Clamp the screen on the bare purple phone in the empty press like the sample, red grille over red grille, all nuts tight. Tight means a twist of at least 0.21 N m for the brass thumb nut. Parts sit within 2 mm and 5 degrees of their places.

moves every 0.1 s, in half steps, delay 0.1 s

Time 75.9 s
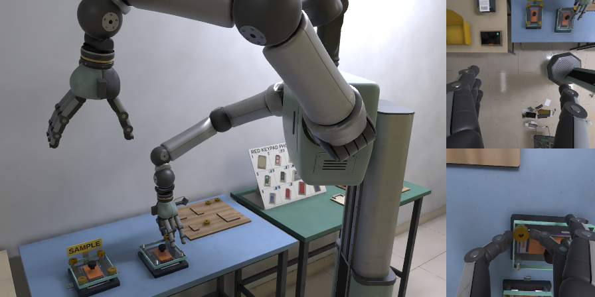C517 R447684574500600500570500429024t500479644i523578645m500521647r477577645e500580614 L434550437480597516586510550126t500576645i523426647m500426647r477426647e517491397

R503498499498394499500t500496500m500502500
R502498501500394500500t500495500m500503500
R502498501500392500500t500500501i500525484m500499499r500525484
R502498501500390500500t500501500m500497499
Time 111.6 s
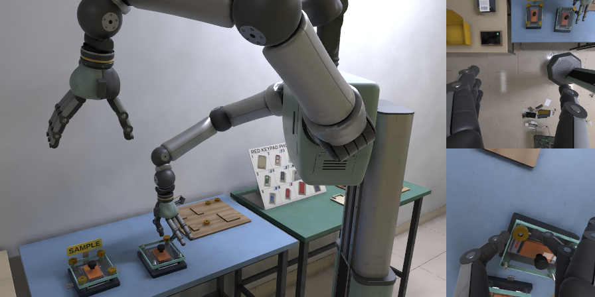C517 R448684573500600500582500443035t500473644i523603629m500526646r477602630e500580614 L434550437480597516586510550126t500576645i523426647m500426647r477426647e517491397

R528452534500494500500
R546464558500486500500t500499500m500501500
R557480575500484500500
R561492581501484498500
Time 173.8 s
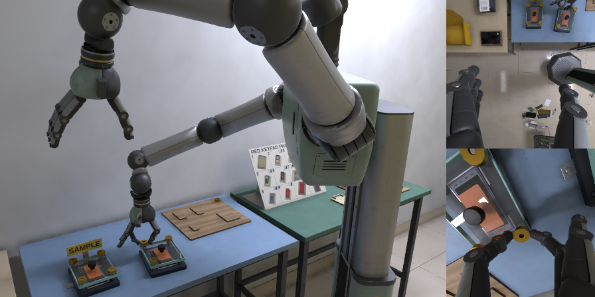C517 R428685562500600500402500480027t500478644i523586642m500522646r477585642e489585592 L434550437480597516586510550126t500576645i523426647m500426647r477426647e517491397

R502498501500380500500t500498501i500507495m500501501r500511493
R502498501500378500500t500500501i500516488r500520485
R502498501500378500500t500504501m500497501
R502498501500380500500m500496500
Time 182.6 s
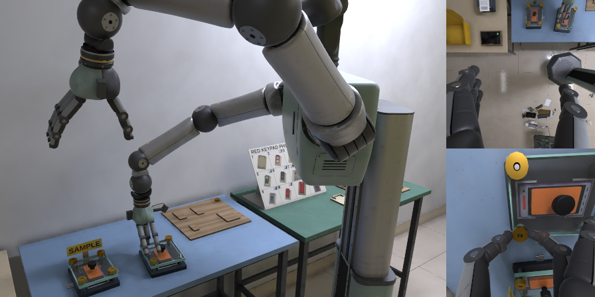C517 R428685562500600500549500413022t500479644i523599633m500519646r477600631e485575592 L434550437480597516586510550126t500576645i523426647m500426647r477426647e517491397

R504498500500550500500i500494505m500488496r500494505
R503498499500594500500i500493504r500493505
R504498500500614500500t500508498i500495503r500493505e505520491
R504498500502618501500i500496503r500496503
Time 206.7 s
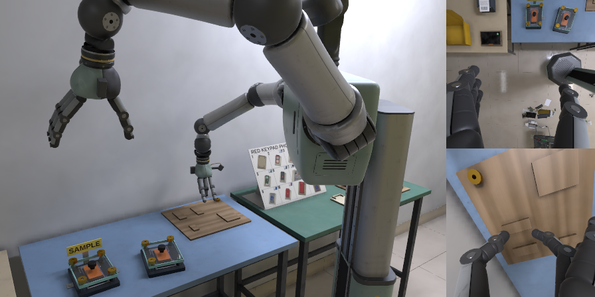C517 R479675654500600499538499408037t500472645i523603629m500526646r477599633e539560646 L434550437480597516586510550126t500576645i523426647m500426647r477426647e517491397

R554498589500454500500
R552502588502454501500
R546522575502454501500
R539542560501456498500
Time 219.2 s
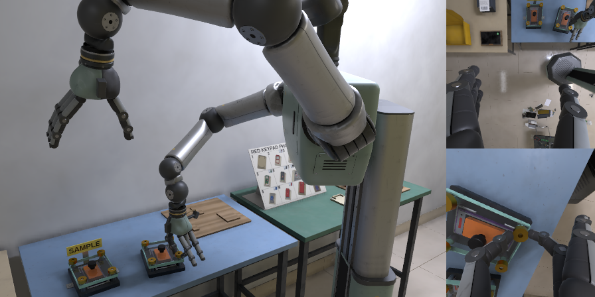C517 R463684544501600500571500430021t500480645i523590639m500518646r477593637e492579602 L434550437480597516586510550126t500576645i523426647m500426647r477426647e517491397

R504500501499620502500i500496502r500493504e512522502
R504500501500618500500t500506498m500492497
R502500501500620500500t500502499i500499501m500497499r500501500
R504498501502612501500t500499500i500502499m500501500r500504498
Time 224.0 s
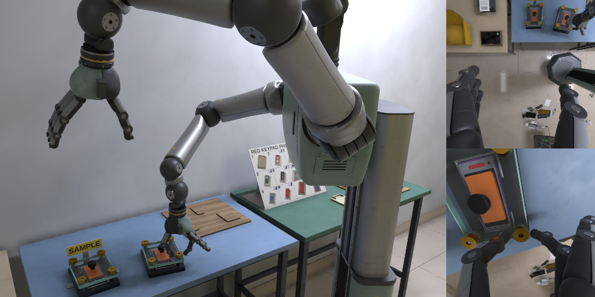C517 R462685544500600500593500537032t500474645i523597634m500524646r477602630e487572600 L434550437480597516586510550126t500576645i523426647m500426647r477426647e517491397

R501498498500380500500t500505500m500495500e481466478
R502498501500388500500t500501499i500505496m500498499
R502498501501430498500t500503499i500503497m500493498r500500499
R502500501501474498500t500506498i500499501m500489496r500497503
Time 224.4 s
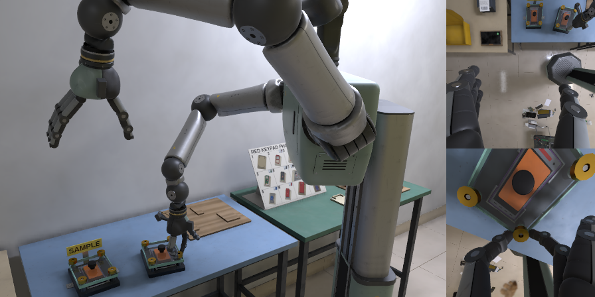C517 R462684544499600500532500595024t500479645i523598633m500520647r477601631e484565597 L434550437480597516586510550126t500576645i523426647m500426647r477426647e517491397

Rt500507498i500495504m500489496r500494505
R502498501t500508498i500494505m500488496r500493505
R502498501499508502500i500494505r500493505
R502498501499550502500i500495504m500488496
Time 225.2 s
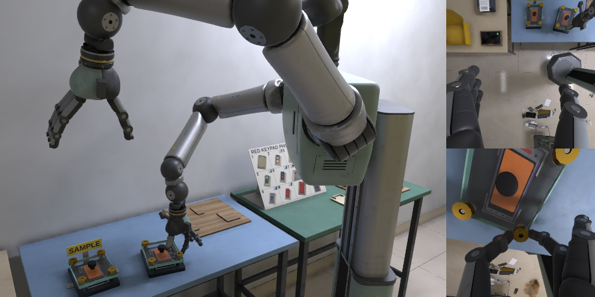C517 R462685544500600500571499571021t500480644i523589640m500519646r477588641e486569599 L434550437480597516586510550126t500576645i523426647m500426647r477426647e517491397

R503498499500618500500i500496502e511526504
R503498499500618500500
R503498499502620501500
R502498501502620501500i500497502
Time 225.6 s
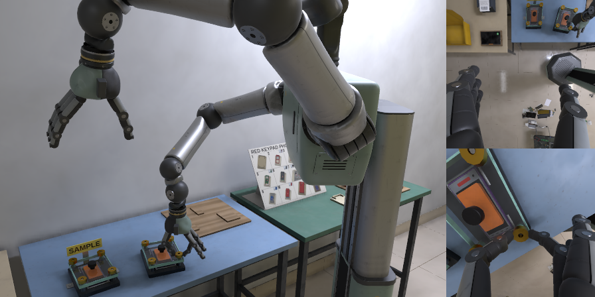C517 R463685544500600500599500489021t500480645i523586642m500519646r477585642e489575602 L434550437480597516586510550126t500576645i523426647m500426647r477426647e517491397

R502498501499620502500i500496502
R503498499499622502500e512522502
R502498501500622500500
R500500500500620500500
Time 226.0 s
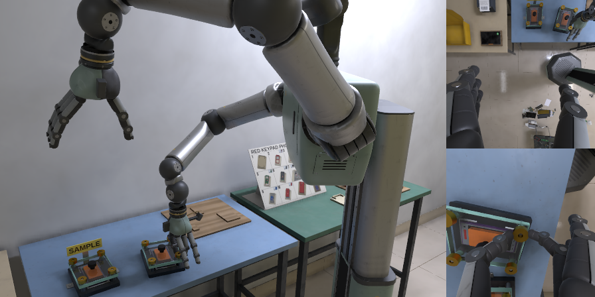C517 R463685544500600500554500416021t500480645i523582644m500519646r477585642e493581603 L434550437480597516586510550126t500576645i523426647m500426647r477426647e517491397

R502500501502618501500t500506498i500499500m500491497
R502498501502620501500t500502499m500497499
R502498501499602502500t500499500i500501500m500501500
R502498501499522502500i500501500e498500499
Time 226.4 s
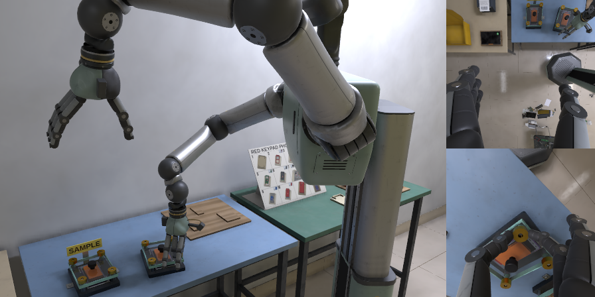C517 R463685544500600500468500405022t500479645i523580644m500519646r477585642e496587603 L434550437480597516586510550126t500576645i523426647m500426647r477426647e517491397

R502500501500432500500t500499500m500501500
R503498499500388500500t500499500m500501500
R503498499500380500500t500497500m500503500
R502498501500380500500t500497500
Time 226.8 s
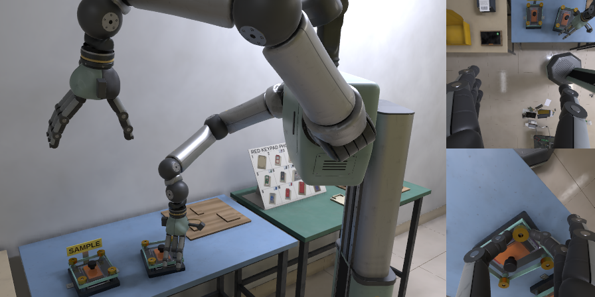C517 R462685544500600500493500400026t500477645i523581644m500521646r477585642e495585604 L434550437480597516586510550126t500576645i523426647m500426647r477426647e517491397

R502498501501380498500t500497500i500504498r500503498e480472490
R502498501501380498500i500512493r500509494
R500498500498380499500i500513492m500501500r500509493
R502498501498380499500i500511493r500509493
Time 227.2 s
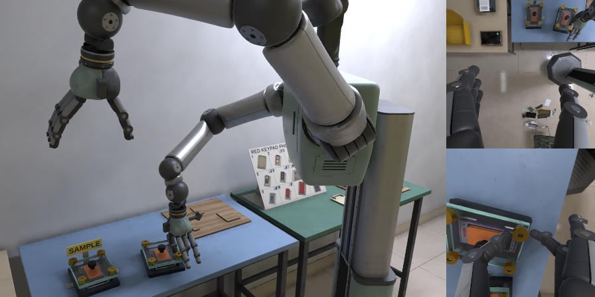C517 R462685544500600500574500433031t500475645i523585642m500523646r477588641e492579602 L434550437480597516586510550126t500576645i523426647m500426647r477426647e517491397

R502498501500380500500i500508494r500509493e482470487
R502498501500380500500i500507495r500509493
R502498501500382500500t500502500i500507494m500499500
R502498501500380500500t500505500m500496500r500503497
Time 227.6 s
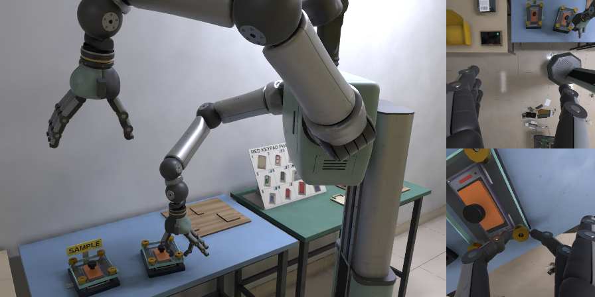C517 R462685544500600500599500515032t500474645i523597634m500524646r477599632e488573601 L434550437480597516586510550126t500576645i523426647m500426647r477426647e517491397

R503498499500380500500
R503498499500380500500t500505500m500496500e482468480
R502498501500396500500t500501500m500499500
R501498503500482500500t500503499i500499501m500494499r500499501
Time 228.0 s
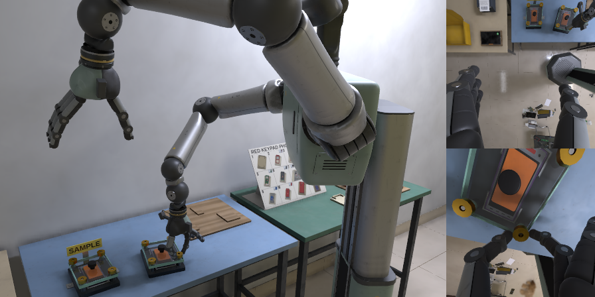C517 R463685543500600500549500587025t500478645i523602629m500521646r477602629e485567598 L434550437480597516586510550126t500576645i523426647m500426647r477426647e517491397

R502500501500570500500t500506498i500496503m500489497r500496504
R502500501500612500500t500508497i500493506m500486495r500494505
R502498501500620500500i500493505m500488496r500494505
R502498501499620502500t500508498i500494505m500488496r500494505e513524511
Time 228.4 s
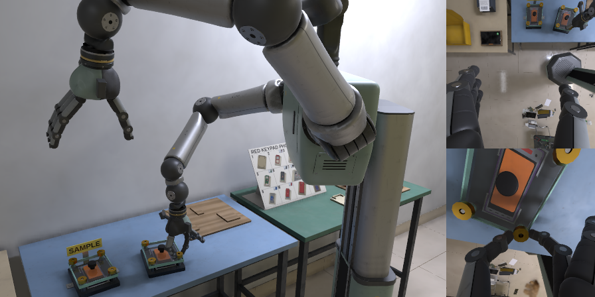C517 R462685544500600501571500571022t500480644i523599632m500519646r477600632e486569599 L434550437480597516586510550126t500576645i523426647m500426647r477426647e517491397

R503498499499620502500i500494505r500494505
R503498499500620500500i500493504r500493505
R503498499500622500500i500494504
R503498499502620501500t500508497i500495503
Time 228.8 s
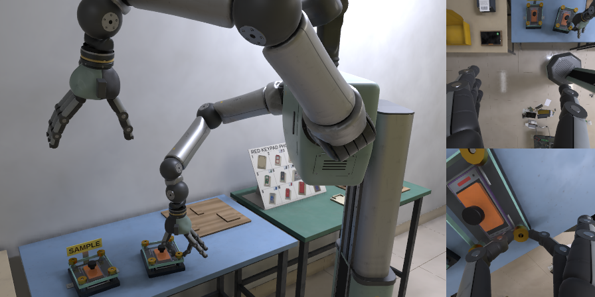C517 R462685544500600500599500489021t500480645i523591638m500519646r477592638e489575601 L434550437480597516586510550126t500576645i523426647m500426647r477426647e517491397

R503498499500620500500i500493504r500496502
R503498499499620502500i500495503r500495503
R503498499501620503500e511520500
R503498499502620501500i500497501r500495503
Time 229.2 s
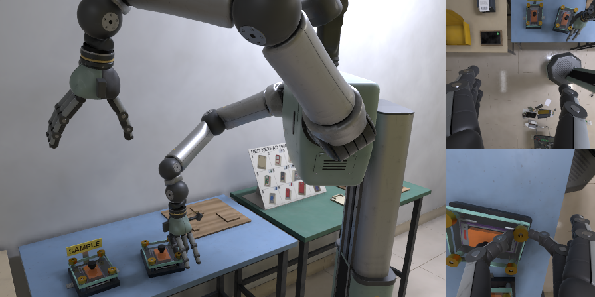C517 R463685544500600500553500415021t500480645i523584642m500519646r477587641e493582603 L434550437480597516586510550126t500576645i523426647m500426647r477426647e517491397

R500500500500618500500t500506498i500498501m500491497r500497501
R502500501499620502500t500502499i500500499m500497499r500501500
R502498501499612502500t500499500i500502499m500501500r500503498
R502498501500570500500
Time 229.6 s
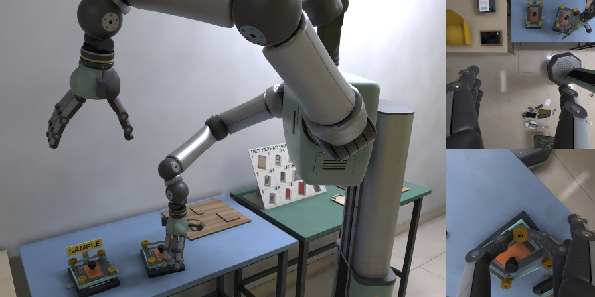C517 R463685544500600500467500406022t500479645i523582644m500519646r477583643e496587603 L434550437480597516586510550126t500576645i523426647m500426647r477426647e517491397

Rm500501500r500502499
Rt500499500m500501500r500502499
Rt500497500m500503500
Rt500496500m500504500r500503498
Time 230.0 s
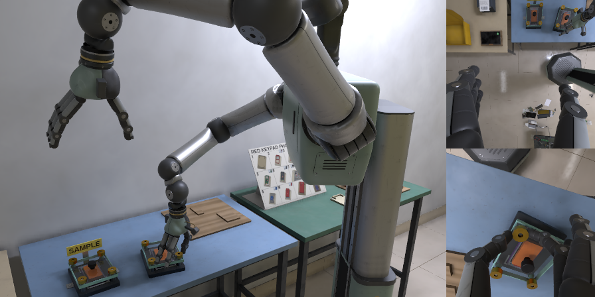C517 R462685544500600500440500420025t500478645i523584642m500521646r477584643e498589603 L434550437480597516586510550126t500576645i523426647m500426647r477426647e517491397

Rm500502500r500503498
R502498501500492500500i500508495m500501500r500507495
R502498501500452500500i500513492m500501500r500507495e488486498
R502498501500406500500i500513491r500513490
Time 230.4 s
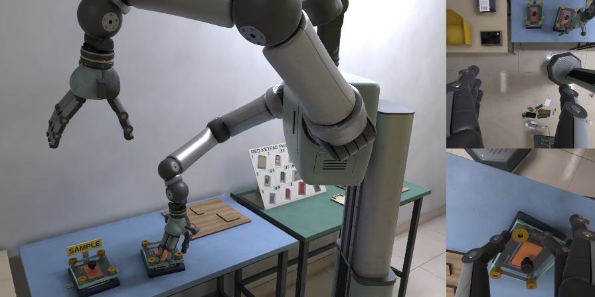C517 R463685544500600500442500419031t500474645i523585642m500523646r477586642e497588603 L434550437480597516586510550126t500576645i523426647m500426647r477426647e517491397

R500498500500384500500i500511492r500512491
R502498501500380500500r500510493
R502498501500380500500e483474494
R502500501498380499500i500504496r500504496
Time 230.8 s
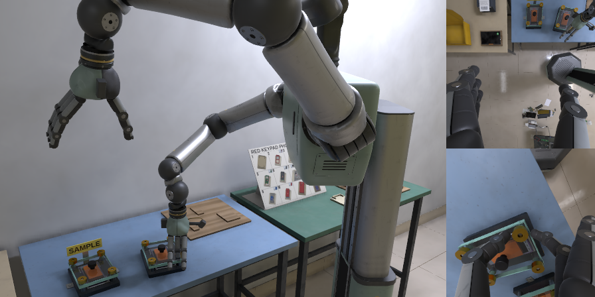C517 R462685543500600500515500401032t500474645i523598633m500524646r477597634e494584603 L434550437480597516586510550126t500576645i523426647m500426647r477426647e517491397

R502498501498380499500r500505496
R502498501500380500500i500503497
R502498501500380500500i500503498e480470486
R502498501501380498500i500502498
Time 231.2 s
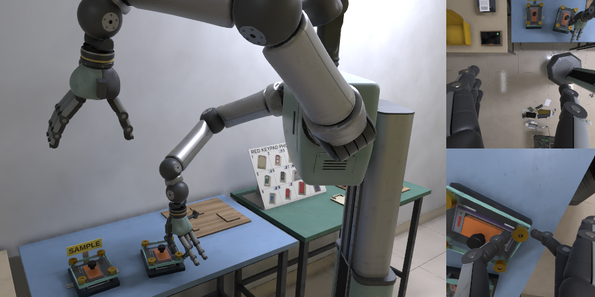C517 R463685544500600500587500450033t500474645i523599633m500524646r477602630e491578602 L434550437480597516586510550126t500576645i523426647m500426647r477426647e517491397

R500498500500380500500i500503497
R502500501500380500500t500502500m500499500
R502498501500380500500t500505500m500495500
R503498499498380499500
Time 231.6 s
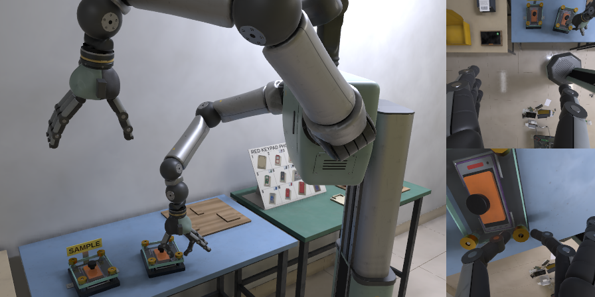C517 R462685544500600500593500537032t500474645i523602630m500524646r477603629e488572600 L434550437480597516586510550126t500576645i523426647m500426647r477426647e517491397

R503498499498380499500t500505500m500495500e481466482
R502498501500396500500t500501499m500498499
R502498501500478500500t500503499i500497502m500494498r500498502
R502498501500570500500t500506498i500494505m500489496r500495505
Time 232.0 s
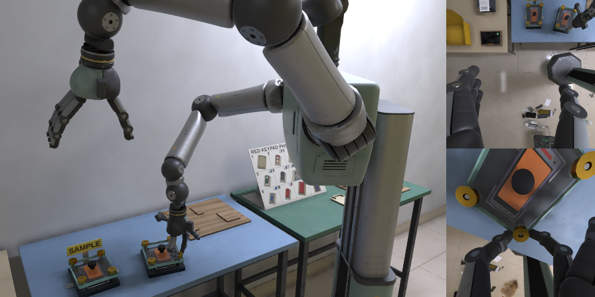C517 R463685543500600500534500594024t500479645i523602629m500521647r477603629e484566597 L434550437480597516586510550126t500576645i523426647m500426647r477426647e517491397

R501498503500612500500t500507498i500494505m500488496r500494505
R502498501500618500500t500508497i500494505m500488496r500493506
R502498501501620503500i500494505r500494505
R502498501502622501500i500493505r500494505
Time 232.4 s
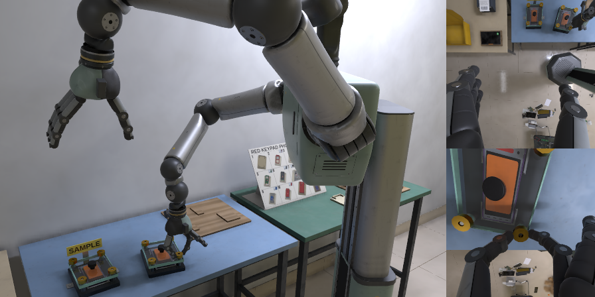C517 R463685544501600500584500554021t500480644i523596634m500519646r477597634e487571600 L434550437480597516586510550126t500576645i523426647m500426647r477426647e517491397

R502498501500620500500i500493504m500488496r500494504e511524504
R502498501500620500500i500493504r500495503
R502498501501620503500i500493504r500497502
R503498499501620503500i500493504r500495503
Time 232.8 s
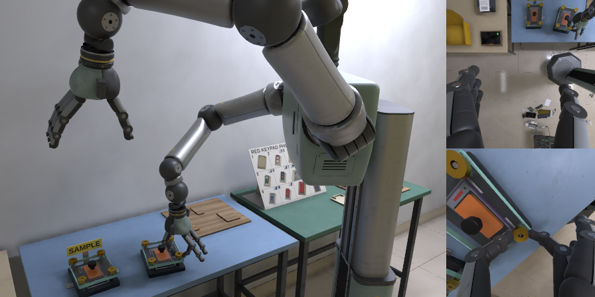C517 R462685544501600500595499467021t500480644i523588639m500519646r477590639e490577602 L434550437480597516586510550126t500576645i523426647m500426647r477426647e517491397

R503498499500620500500i500493504r500495503
R502498501500620500500t500508498i500493503r500496502
R502498501500620500500r500497501e511520500
R503498499501622503500t500506498i500498501m500492497
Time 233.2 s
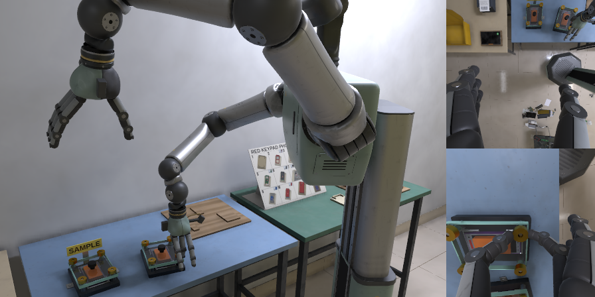C517 R462685544501600500534500406021t500480644i523581644m500518646r477585642e494583603 L434550437480597516586510550126t500576645i523426647m500426647r477426647e517491397

R503498499501620503500t500502499i500502499m500497499r500501500
R502498501500604500500t500500499i500503499m500501500r500502499
R502498501500520500500t500499500
R503500499500432500500m500501500
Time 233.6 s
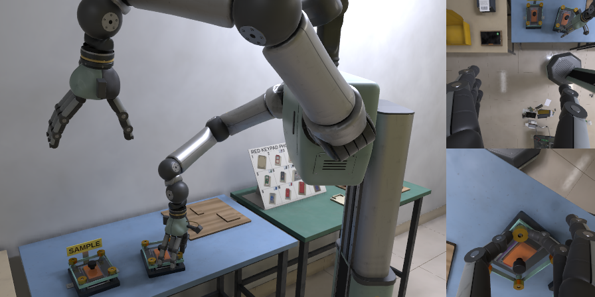C517 R462685544500600500452500413023t500479644i523580644m500519646r477585642e497588603 L434550437480597516586510550126t500576645i523426647m500426647r477426647e517491397

R503498499500388500500t500499500m500501500e482474495
R502498501500380500500t500497500m500503500
R500498500498382499500
R502498501499380497500i500502499r500501500
